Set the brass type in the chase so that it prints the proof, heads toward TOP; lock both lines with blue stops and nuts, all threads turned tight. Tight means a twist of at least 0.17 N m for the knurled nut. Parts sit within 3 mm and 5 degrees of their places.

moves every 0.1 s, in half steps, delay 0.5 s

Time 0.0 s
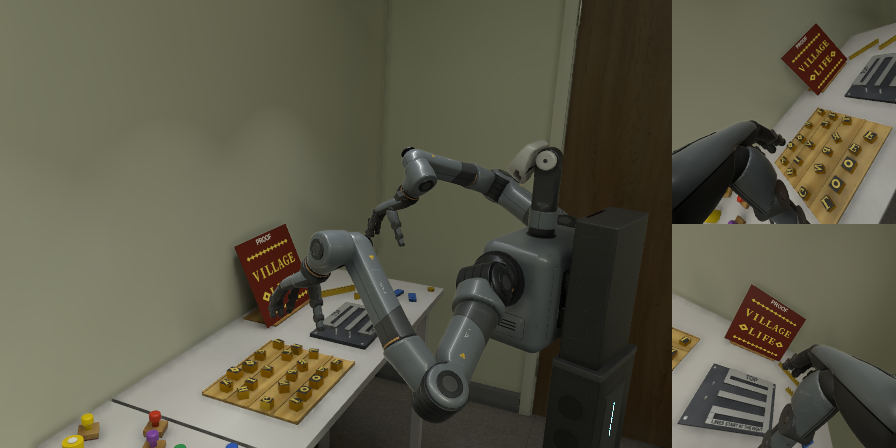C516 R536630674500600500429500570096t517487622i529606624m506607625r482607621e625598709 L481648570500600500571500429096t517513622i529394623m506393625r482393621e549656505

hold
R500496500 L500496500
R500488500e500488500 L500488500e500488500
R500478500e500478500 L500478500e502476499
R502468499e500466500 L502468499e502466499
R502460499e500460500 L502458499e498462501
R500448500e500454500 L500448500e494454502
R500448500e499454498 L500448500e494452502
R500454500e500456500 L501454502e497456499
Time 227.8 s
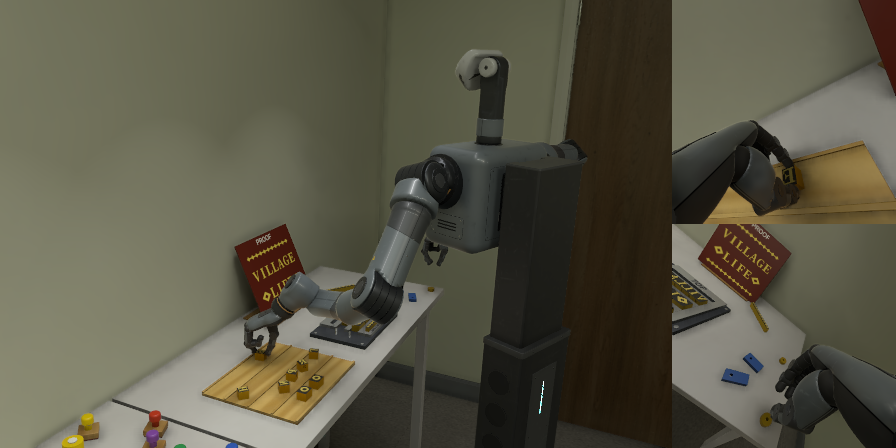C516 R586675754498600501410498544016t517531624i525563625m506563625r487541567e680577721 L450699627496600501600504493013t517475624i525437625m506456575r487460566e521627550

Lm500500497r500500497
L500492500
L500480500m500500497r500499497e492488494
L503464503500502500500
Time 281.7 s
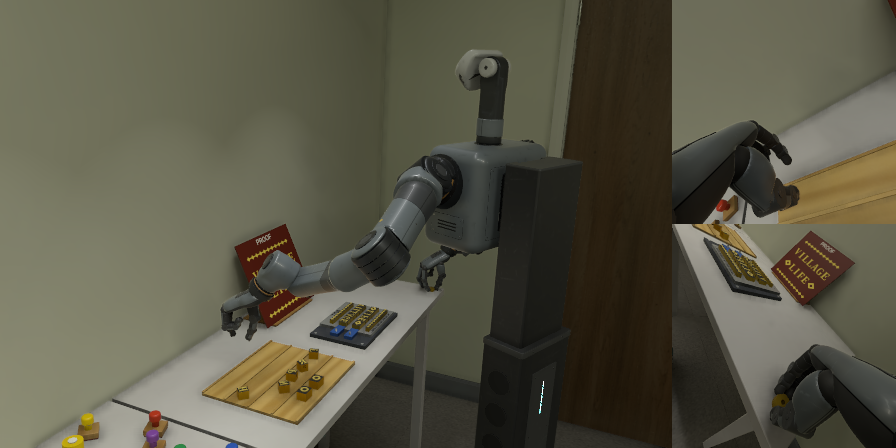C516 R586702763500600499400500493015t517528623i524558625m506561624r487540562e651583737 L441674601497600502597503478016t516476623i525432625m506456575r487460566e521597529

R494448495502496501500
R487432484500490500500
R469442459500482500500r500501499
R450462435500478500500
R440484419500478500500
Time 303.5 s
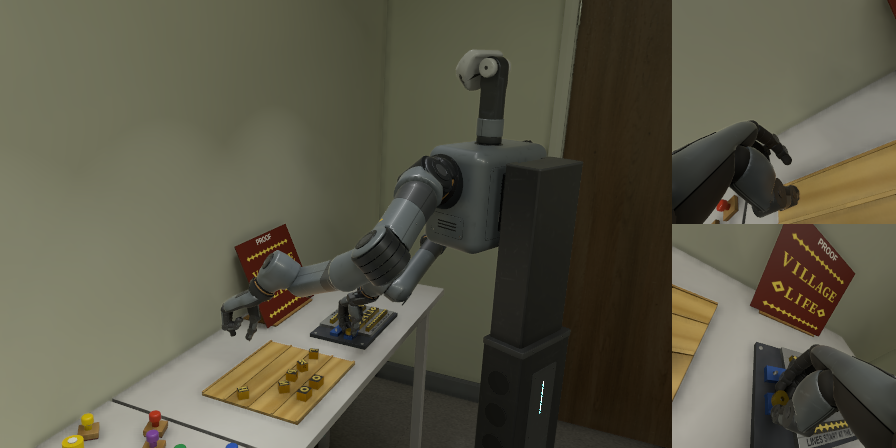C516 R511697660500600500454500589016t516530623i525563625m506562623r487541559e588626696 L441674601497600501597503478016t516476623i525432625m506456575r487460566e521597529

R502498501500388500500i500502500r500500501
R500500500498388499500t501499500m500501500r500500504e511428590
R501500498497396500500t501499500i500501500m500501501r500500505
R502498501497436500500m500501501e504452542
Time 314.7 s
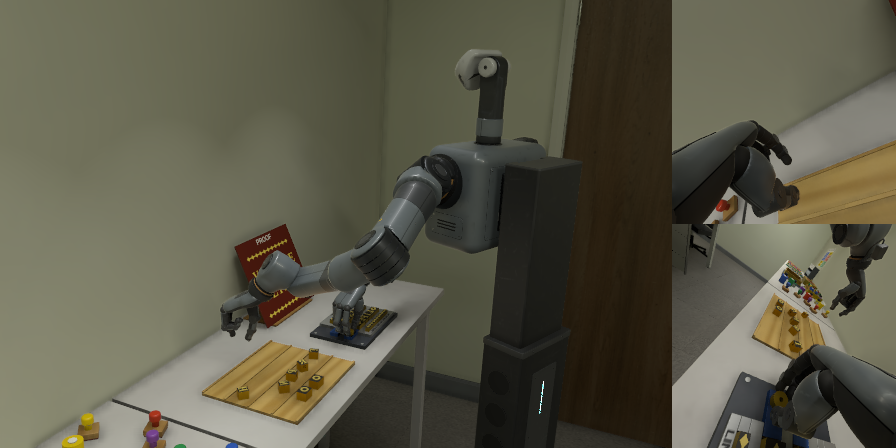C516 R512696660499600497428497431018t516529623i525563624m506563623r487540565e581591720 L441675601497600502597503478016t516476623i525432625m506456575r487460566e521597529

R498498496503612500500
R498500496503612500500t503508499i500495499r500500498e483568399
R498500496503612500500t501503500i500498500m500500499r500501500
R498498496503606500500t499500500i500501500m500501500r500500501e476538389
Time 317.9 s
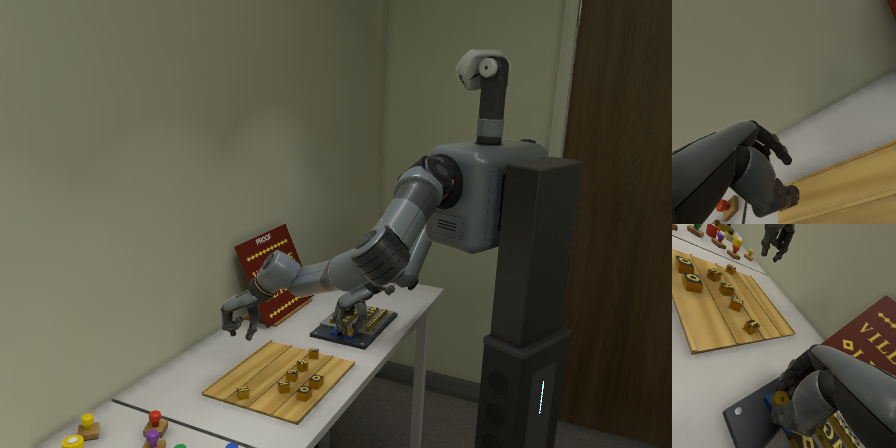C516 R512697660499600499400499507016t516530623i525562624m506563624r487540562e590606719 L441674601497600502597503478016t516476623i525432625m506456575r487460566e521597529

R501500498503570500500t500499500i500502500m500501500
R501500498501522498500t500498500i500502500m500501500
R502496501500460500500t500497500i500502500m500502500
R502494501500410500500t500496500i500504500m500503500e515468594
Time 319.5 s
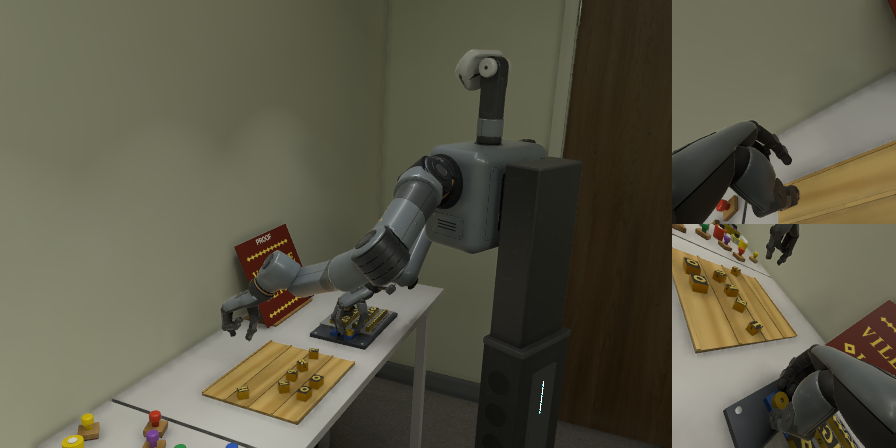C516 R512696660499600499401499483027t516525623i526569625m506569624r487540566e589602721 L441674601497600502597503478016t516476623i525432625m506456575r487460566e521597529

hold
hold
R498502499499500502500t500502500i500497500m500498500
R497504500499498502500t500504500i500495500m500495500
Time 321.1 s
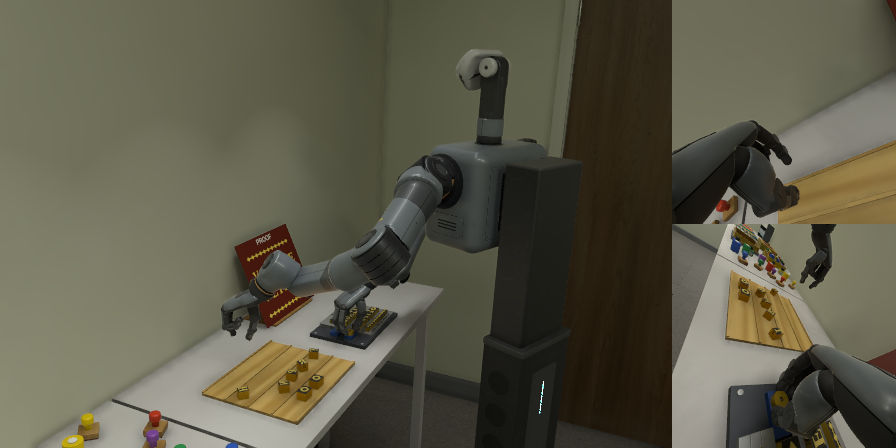C516 R512697660499600498406499466017t516529623i525563624m506563623r487540564e587599722 L441674602497600501597503478016t516476623i525432625m506456575r487460566e521597529

R497498497503612500500t501503500i500499500m500499500r500500501
R498498496503604500500t500499500i500501500m500501500e469530393
R500500497503568500500i500502500m500502500e470506433
R498498499503522500500t500498500i500502500m500502500
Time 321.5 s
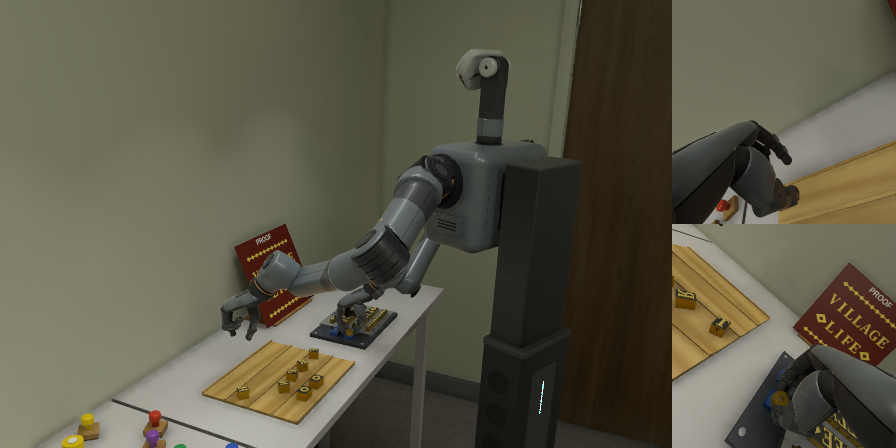C516 R512697660499600499411500547016t516530623i525563624m506562623r487540561e591617712 L441674601497600501597503478016t516476623i525432625m506456575r487460566e521597529

R500496500500460500500t500497500i500502500m500501500
R500494500499410502500i500502500m500502500
R503496503499390502500m500501499e520454610
R503498503500388500500i500502500r500500501
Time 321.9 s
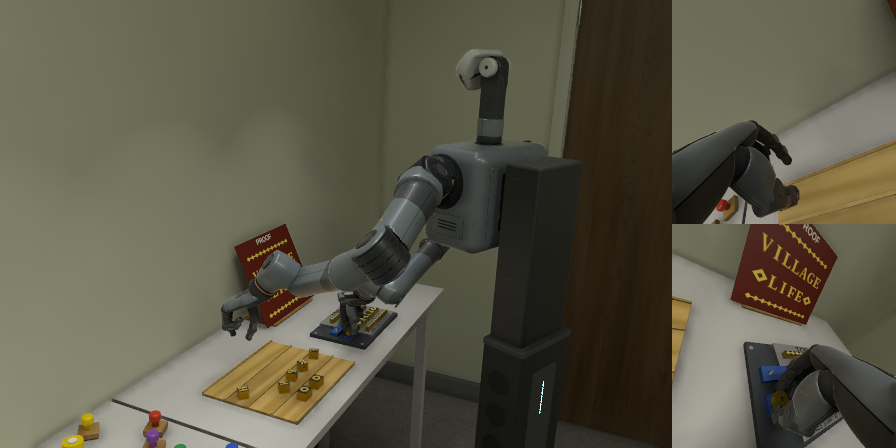C516 R511697660500600500472500596018t515529623i525563625m506563624r487540560e587627690 L441674601497600502597503478016t516476623i525432625m506456575r487460566e521597529

R502500501498388499500t501499500i500502500m500502500r500500503e514428592
R500500500497388500500i500502500m500502501r500500504e507420579
R500500500497390500500r500500504
R502500501497390500500i500501500m500501501r500500503e487420544
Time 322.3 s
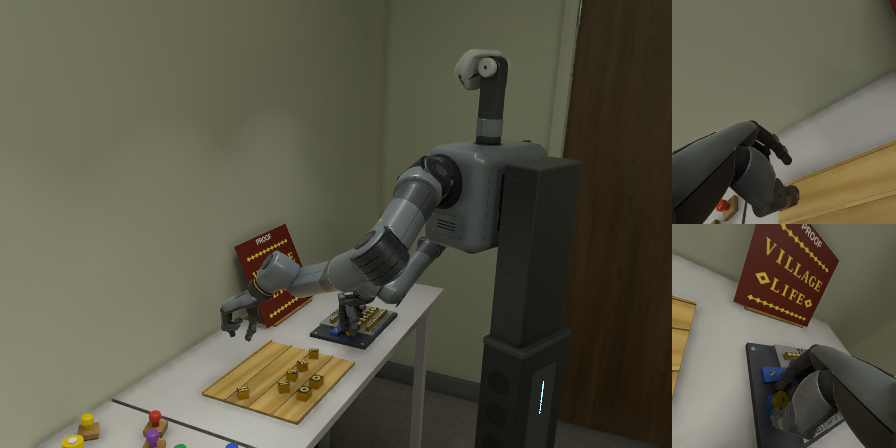C516 R511696660500600501452499588023t515526623i525566625m506566624r487540561e587625697 L441675601497600502597503478016t516476623i525432625m506456575r487460566e521597529

R500498503497388500500r500500502
R499498504497388500500t501502500i500497500m500498500
R497498500497388500500t501504500i500495500m500495500
R497498500498396499500
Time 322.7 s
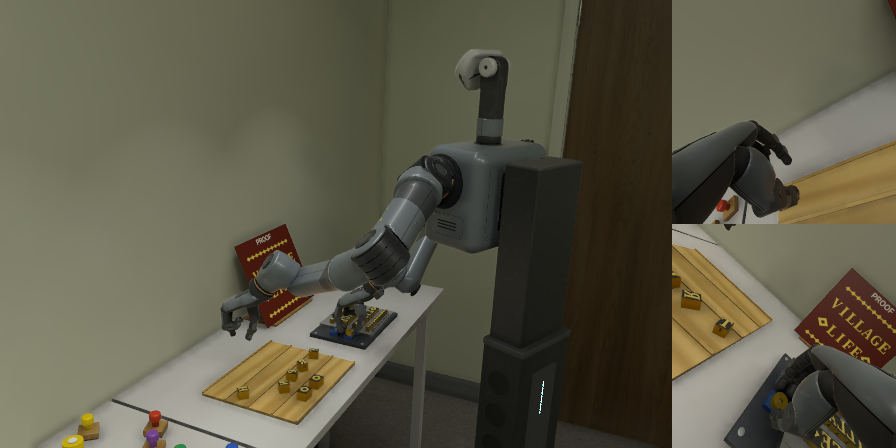C516 R511696660499600500403498524026t516525623i525568625m506568624r487540563e590610717 L441674601497600501597503478016t516476623i525432625m506456575r487460566e521597529

R499500502498432499500t500503500i500495500m500495500
R499502502498480499500t499500500i500499500m500500499
R498504499498542499500t500504499i500498499m500499499r500500499
R498502499500590500500t500508498i500497499m500498499r500500497
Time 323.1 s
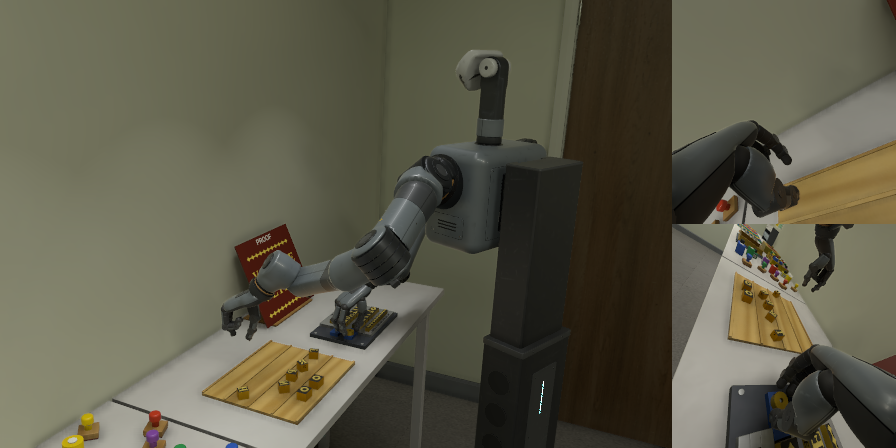C516 R512696660498600498416498445027t516525623i525568625m506568625r487540566e584594722 L441674602497600501597503478016t516476623i525432625m506456575r487460566e521597529

R501500498500610500500t501510498i500497499m500497499e568564537
R501500498500614500500t502510498i500497499m500497499r500500497
R498500499502614501500t502508498i500496499r500500497e547586490
R497500497503612500500t502509498i500494499m500495499
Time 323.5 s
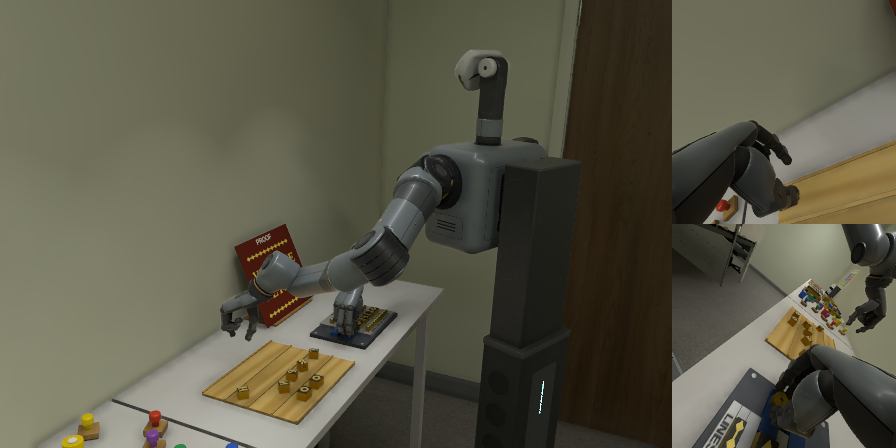C516 R512696660500600497452497412019t517528623i525563625m506563624r487540566e575587716 L441675601497600502597503478016t516476623i525432625m506456575r487460566e521597529

R497500497503612500500r500500497e511584444
R498500499503614500500r500500497
R498500499503614500500e489574410
R500500497503612500500r500501498
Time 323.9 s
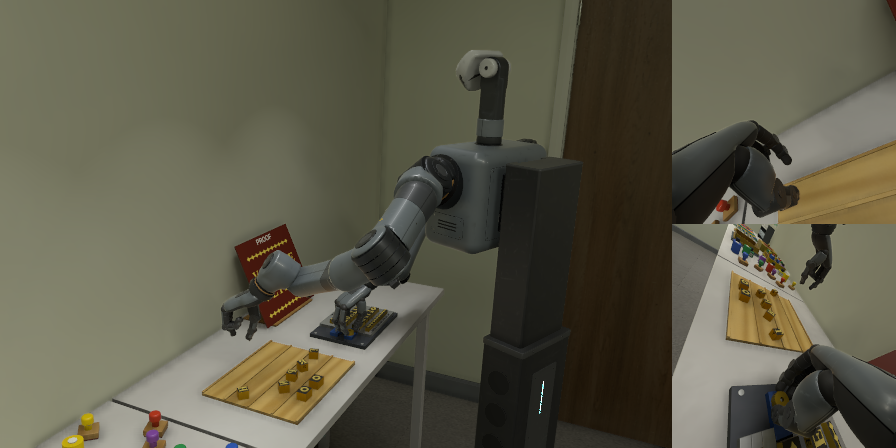C516 R512696660499600497406498466016t516530623i525563624m506563624r487540563e588599722 L441674602497600501597503478016t516476623i525432625m506456575r487460566e521597529

R500500497503612500500e479552388
R500500497503606500500e469530393
R503500497503568500500t505510498r500501499
hold
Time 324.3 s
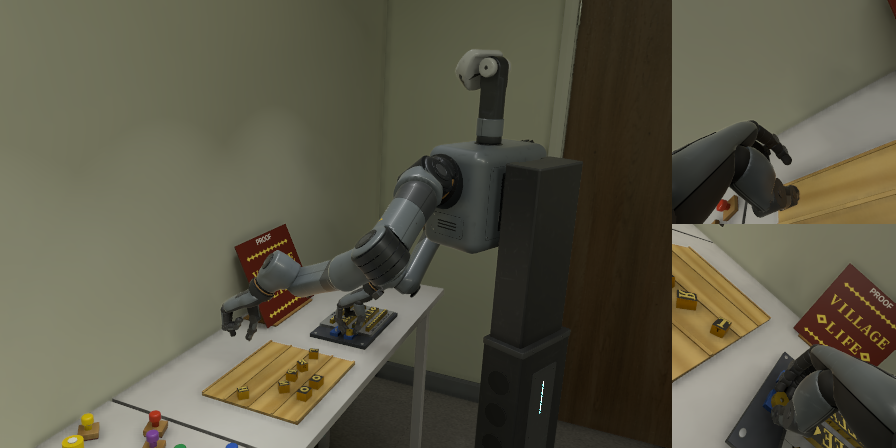C516 R511697660499600500411499546015t516530623i525562625m506562624r487540560e591617712 L441674601497600501597503478016t516476623i525432625m506456575r487460566e521597529

hold
Rt502508498m500493497r500501499
Rt502506499i500496499m500495498
Rt500502499i500499499m500498499
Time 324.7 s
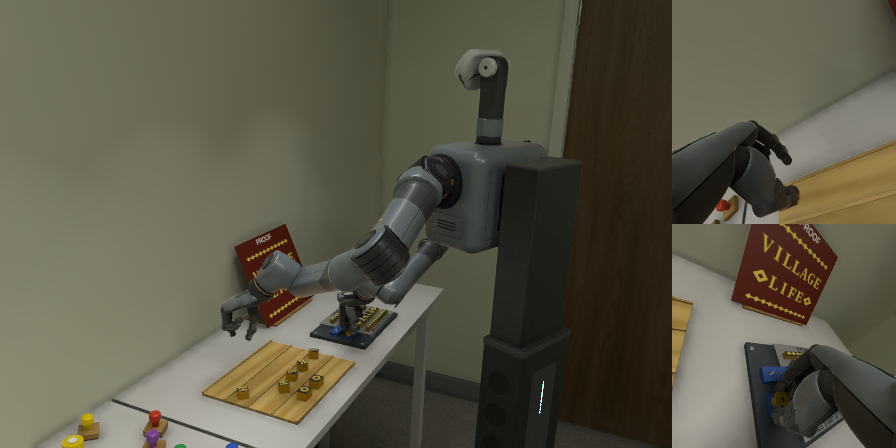C516 R511697660500600501472499596016t514530623i525562625m506562624r487541558e587627690 L441674601497600501597503478016t516476623i525432625m506456575r487460566e521597529

Rt500499500i500501500m500501500r500499501
R503500500t500499500i500501500m500501500
Rt500498500i500502500m500502500
Rt500498500i500502500m500503500
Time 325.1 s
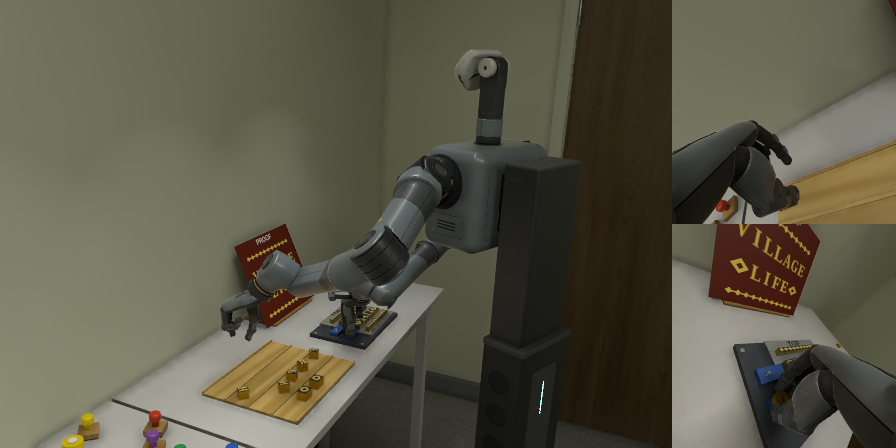C516 R511697660500600501482499598015t517531623i525562625m506563625r487542557e586628687 L441675601497600501597503478016t516476623i525432625m506456575r487460566e521597529

Rt500495500i500504500m500504500
Rt500497500i500504500
Ri500504500r500500502
Ri500502500r500499505
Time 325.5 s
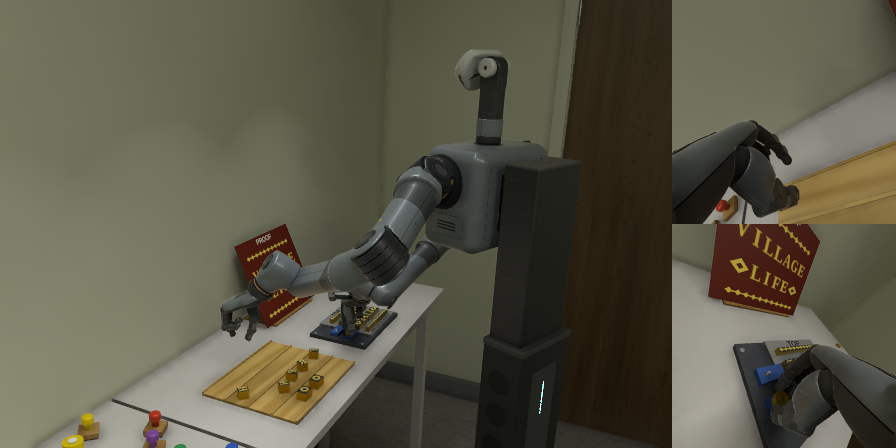C516 R511697660500600501482499598018t517529623i525563625m506565625r487542557e586628687 L441675601497600501597503478016t516476623i525432625m506456575r487460566e521597529

Rt500499500r500498506
Rr500499506
Rr500500504
Rr500500503
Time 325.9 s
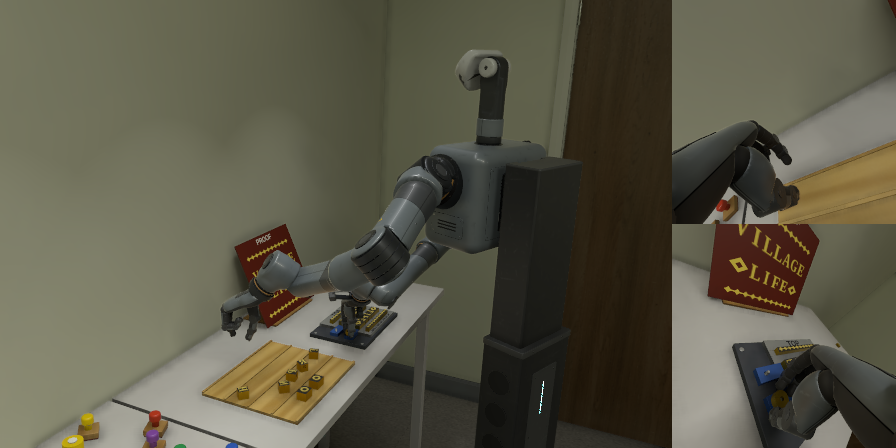C516 R511697660500600501483499598026t517526623i525567625m506569625r487542558e586628687 L441674601497600501597503478016t516476623i525432625m506456575r487460566e521597529

hold
Rr500500501
hold
hold
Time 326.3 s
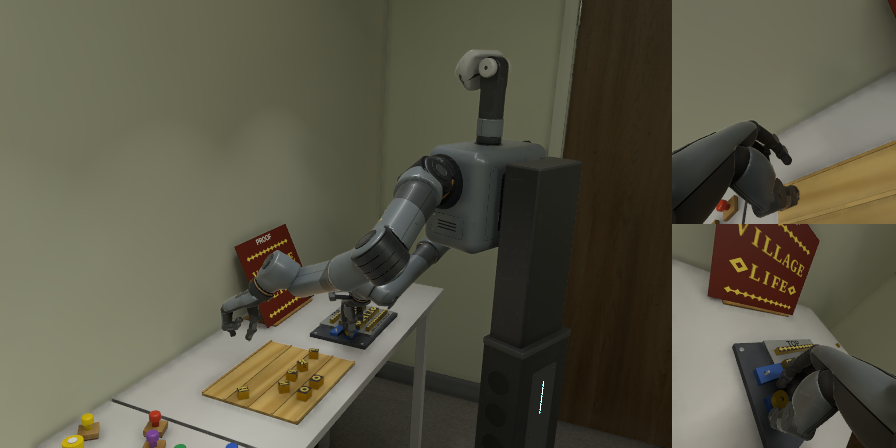C516 R511697660500600501483499598028t517525623i526569625m506569625r487540564e586628687 L441674601497600501597503478016t516476623i525432625m506456575r487460566e521597529

R500498500500454500500e507486550
R500498500500408500500
R503500505498390499500e520450613
R505500504497386500500
R503500503497386500500e514426595
R502500501497386500500
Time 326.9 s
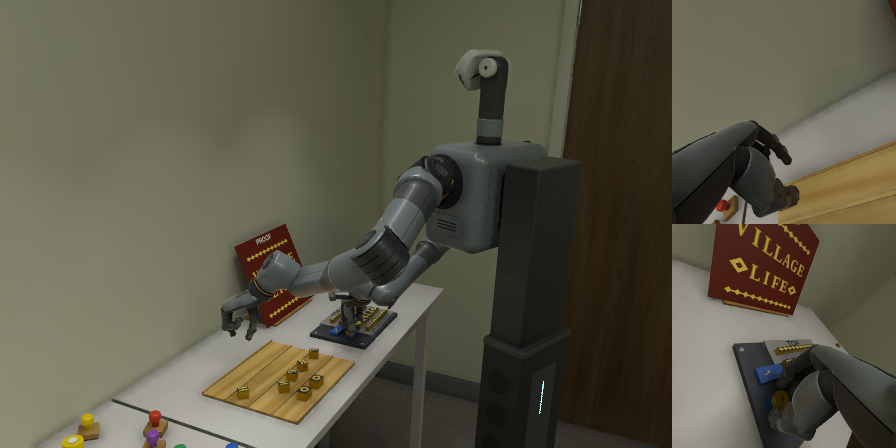C516 R511697660500600501483499598028t517525623i526569625m506569625r487540567e586628687 L441674601497600501597503478016t516476623i525432625m506456575r487460566e521597529

R500500500497386500500e497418563
R502500501497394500500
R502498504497434500500
R502498504498476499500
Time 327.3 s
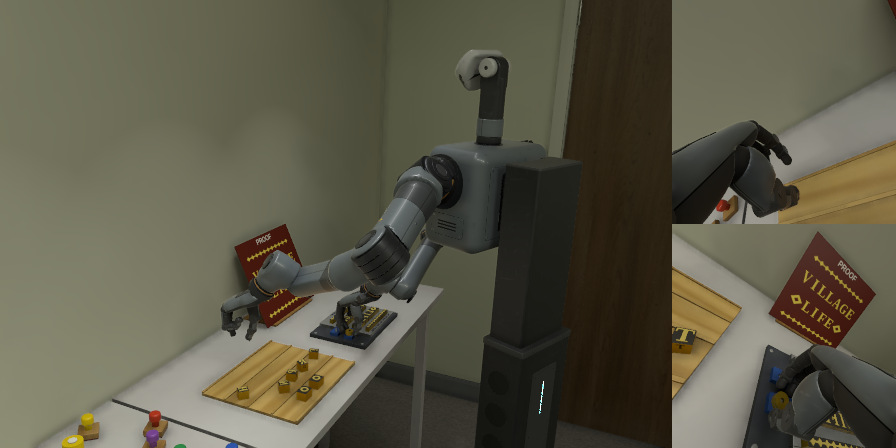C516 R511697660499600501420499560028t517525623i526569625m506569625r487540567e589619708 L441674601497600501597503478016t516476623i525432625m506456575r487460566e521597529

R502498501500496500500
hold
hold
R499502502
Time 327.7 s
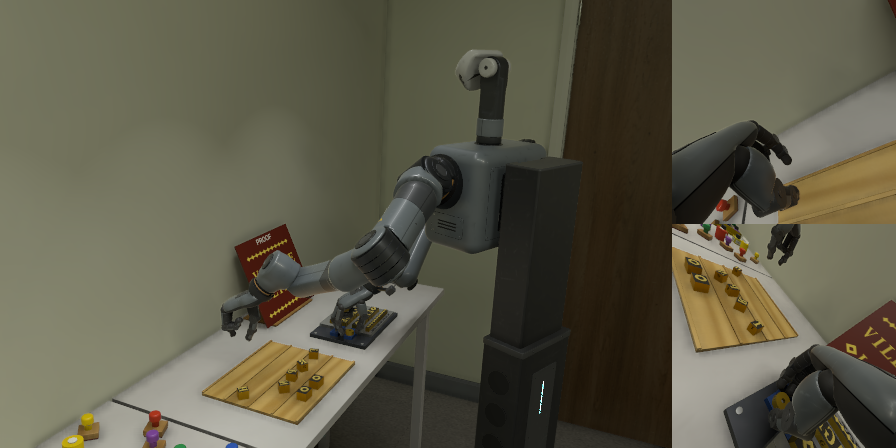C516 R512697659498600499401498483028t517525623i526569625m506569625r487540567e589602721 L441674601497600502597503478016t516476623i525432625m506456575r487460566e521597529

R499502502499500502500t500502500i500497500m500497500
Rt500504500i499495500m500495500
Ri499495500m500495500
Rt500504501i499494500m500494500
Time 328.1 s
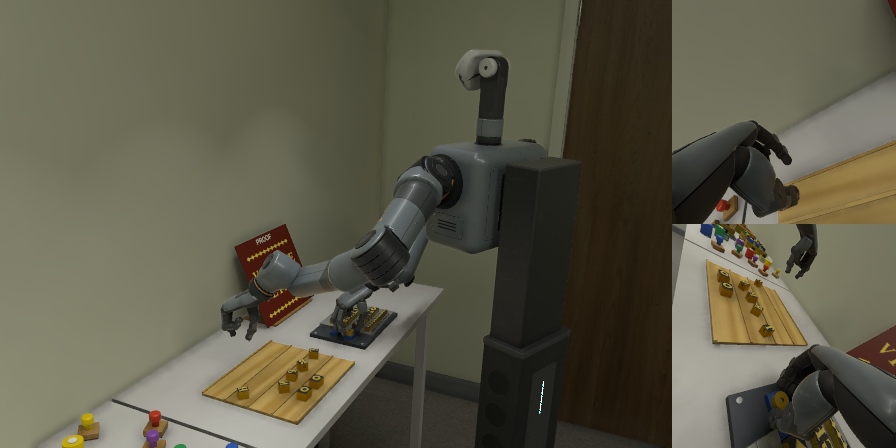C516 R512696660498600498404498473028t517525623i526569625m506569625r487540567e588600722 L441674601497600502597503478016t516476623i525432625m506456575r487460566e521597529

Rt500498500i499494500m500494500
Rt500498500i499494500m500494500
Rt500507499i500497499m500497499
Rt502521494i499491496m500492495r500500498
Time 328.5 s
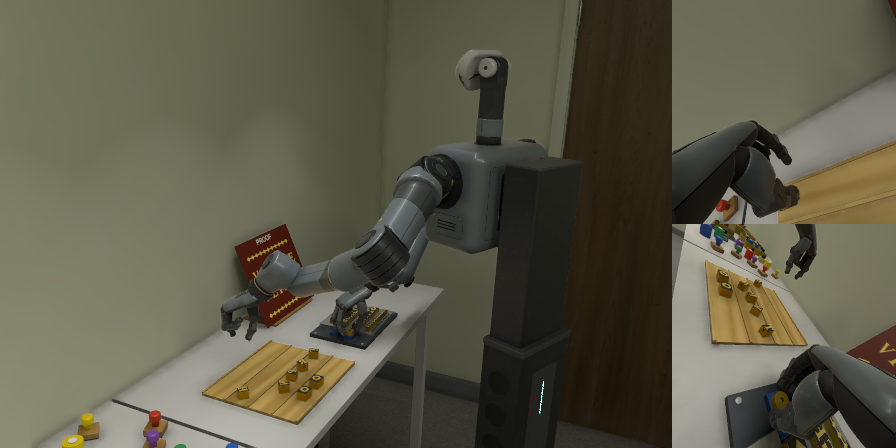C516 R512697660498600498404497473024t517526623i525567625m506567625r487540567e589601722 L441674601497600501597503478016t516476623i525432625m506456575r487460566e521597529

Rt503532489i499486494m500487493r500500497
Rt504534486i499484493m500485492
R500500500i499483493m500484492r500500497
Rr500500497
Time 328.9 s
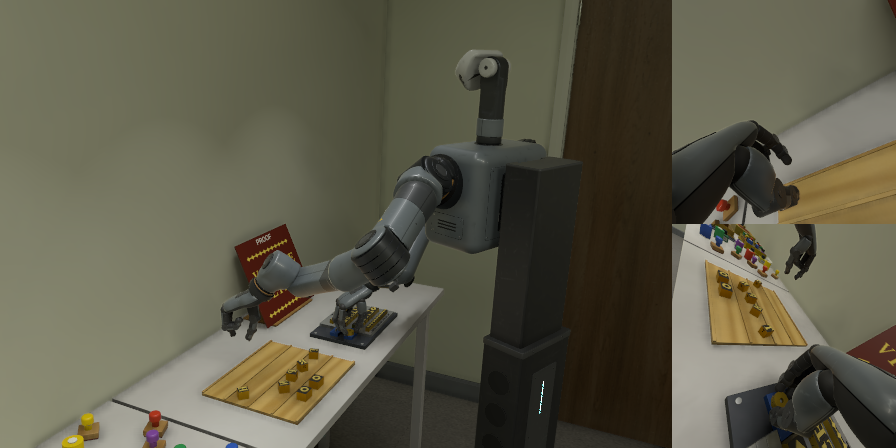C516 R512696660498600498404497473019t517526624i525561625m506561625r487540567e589601722 L441674601497600501597503478016t516476623i525432625m506456575r487460566e521597529

hold
Rr500500497
hold
R499500502500502500500
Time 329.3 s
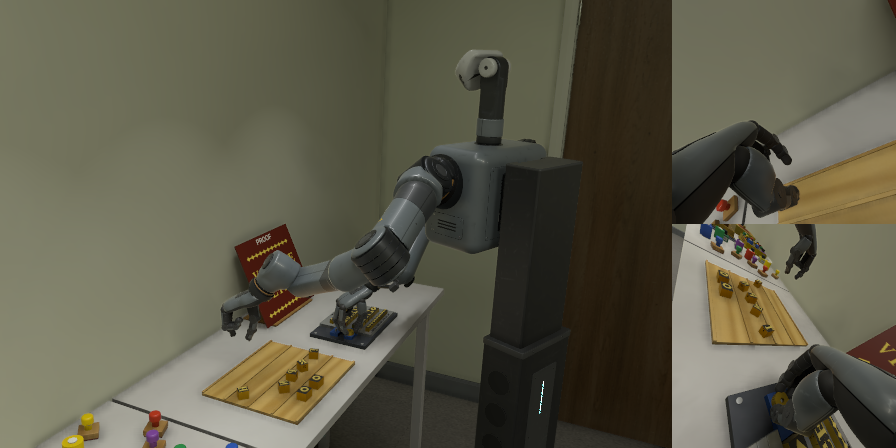C516 R512697660498600498404497473014t517530623i525560624m506561624r487540564e589601722 L441674601497600502597503478016t516476623i525432625m506456575r487460566e521597529

R499500502500516500500r500501497
R500500500500530500500e505518494
R500500500500536500500
R500500500500536500500
R499498502500538500500m500483492r500502499
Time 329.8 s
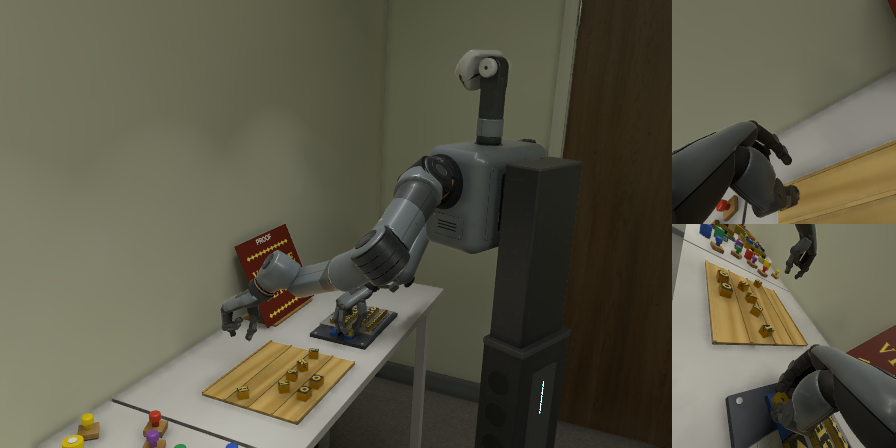C516 R512697660498600498404497473014t517530623i525560624m506561624r487540560e589601722 L441674601497600502597503478016t516476623i525432625m506456575r487460566e521597529

R499498502500536500500
R500500503500522500500
hold
Rt511531487i499486495m500482491
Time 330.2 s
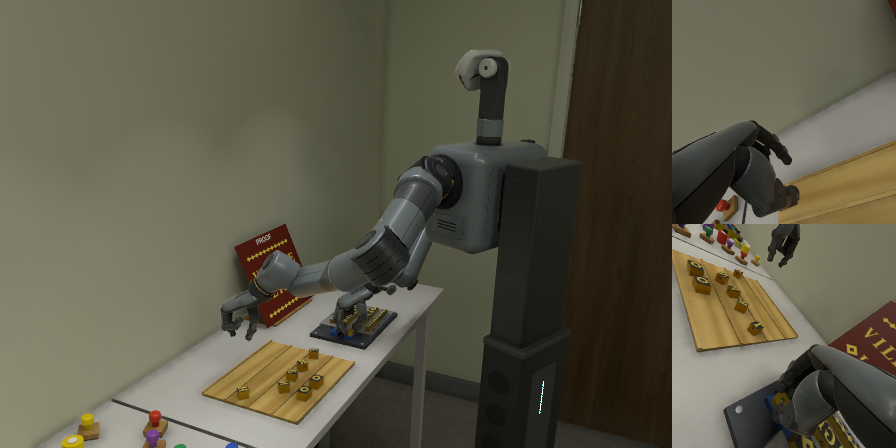C516 R512697660498600498400498494013t515531623i525559624m506561625r487541557e590604721 L441674601497600502597503478016t516476623i525432625m506456575r487460566e521597529

hold
R500498503500504500500
R500498503500516500500e497504495
R502500501498524499500
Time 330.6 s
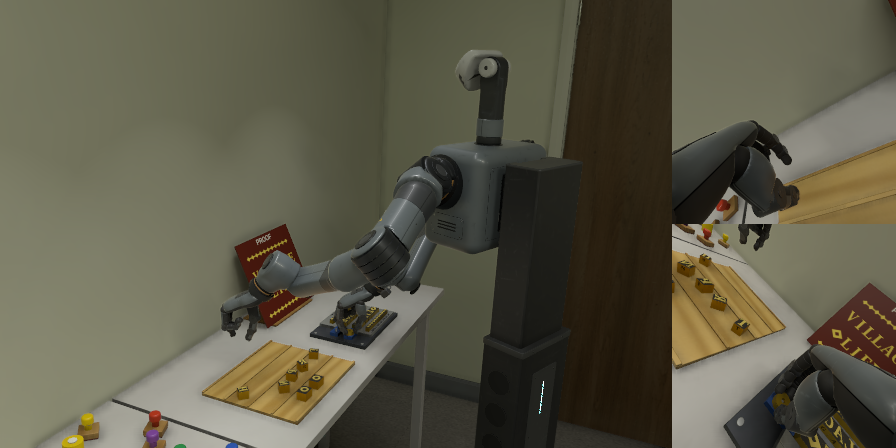C516 R512697660498600498401498514013t512531623i525558624m506562625r486543556e592610718 L441674601497600502597503478016t516476623i525432625m506456575r487460566e521597529

R502500501500518500500t511532486i499485494
R502500501500508500500
hold
hold
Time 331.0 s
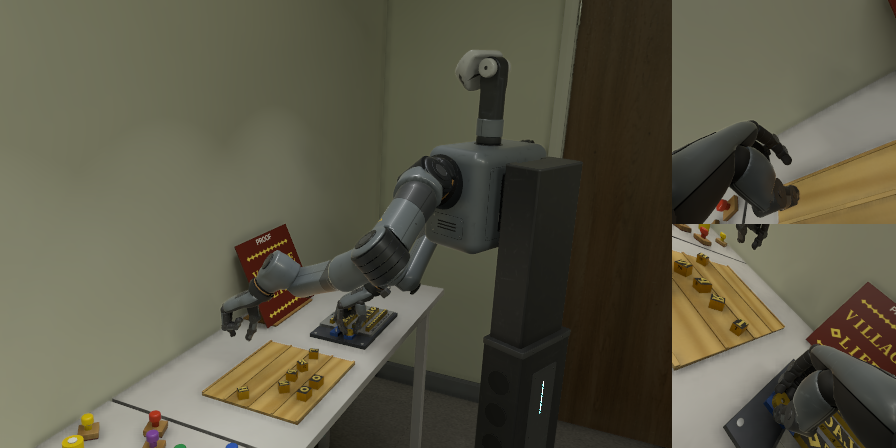C516 R512697660498600498401498517013t513531623i525559624m506562625r486543556e592610718 L441674601497600502597503478016t516476623i525432625m506456575r487460566e521597529

R502500501500516500500
R502498501500528500500
R502498501500520500500
R502500501500508500500
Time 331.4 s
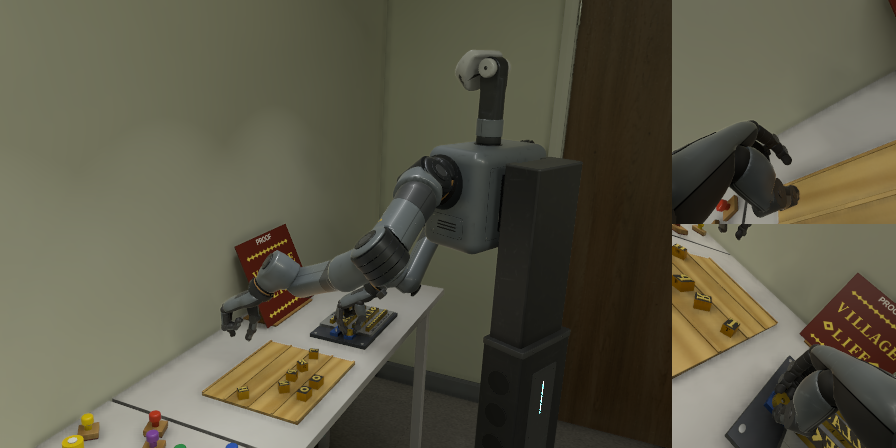C516 R512697660498600498404498527013t514531623i525559624m506562625r486543556e591612716 L441674601497600502597503478016t516476623i525432625m506456575r487460566e521597529

hold
Rt511532486
Rt509524492i499489496m500486494
Rt503509498i500496499m500495498
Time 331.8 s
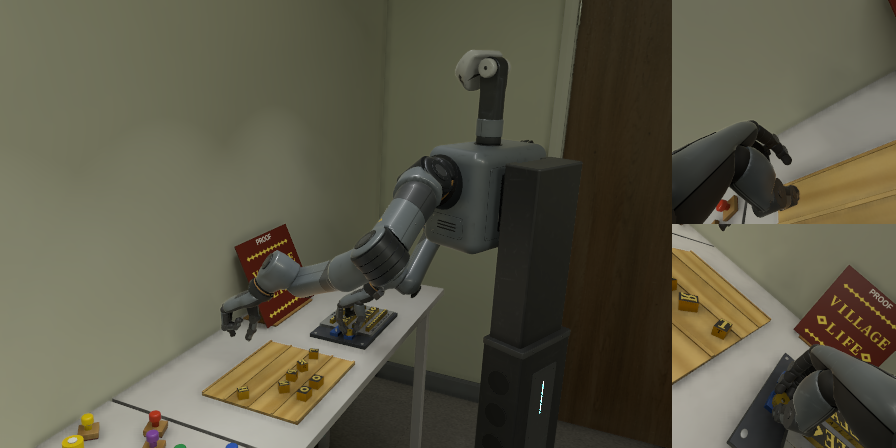C516 R511697660497600498407498538013t515531623i525559624m506562625r486543556e592615715 L441675601497600502597503478016t516476623i525432625m506456575r487460566e521597529

Rt499500500i500501500m500501500
Rt499499500i500501500m500501500
Rt500499500i500502500m500501500
Rt501498500i500502500m500501500
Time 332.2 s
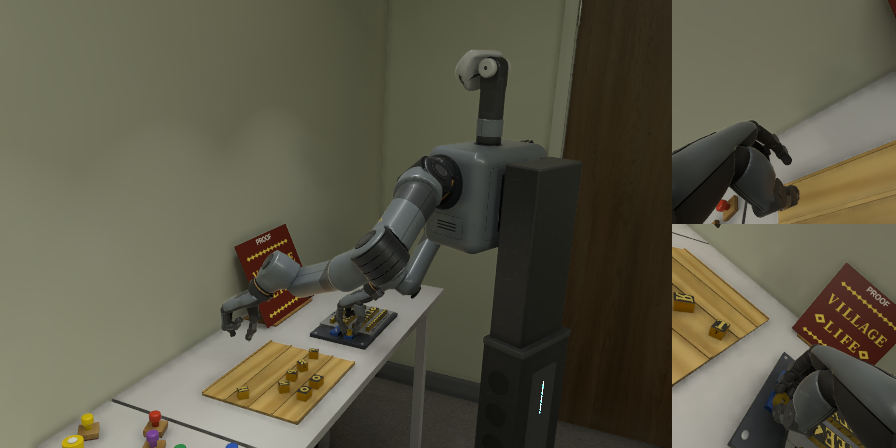C516 R511697660497600498408498539013t515531623i525559624m506562625r486543556e592615714 L441674601497600502597503478016t516476623i525432625m506456575r487460566e521597529

Rt501495499i501507499m500505499r500499502
Rt502495500i501508500m500506499r500499505
Rt502497500i501508500m500503499r500499505
R500498500i500503500r500499505
Rt501501500m500499500r500499505
